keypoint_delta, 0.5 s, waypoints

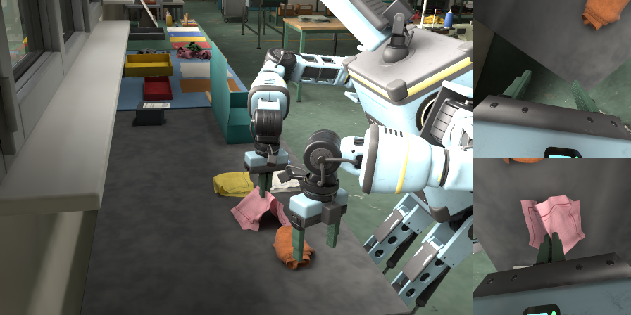R 89 625 1208, -1 100 0, -95 -1 -31, 3. L 167 550 824, 0 100 -1, 83 0 55, 80. Base. Camera 710, 1 40 92, 100 -2 0

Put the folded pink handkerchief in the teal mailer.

R502436504497501497505501504 L500500500 B500500500
